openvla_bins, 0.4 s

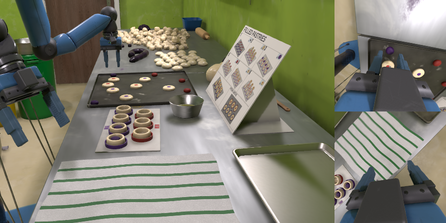R -249 34 697, 49 87 2, -53 32 -79, 94. L -254 -221 1627, 1 90 43, 100 -5 8, 43. Base. Camera 456, -1 -93 -37

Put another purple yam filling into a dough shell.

128 128 128 128 128 128 255 128 130 129 126 128 128 117 128 128 128
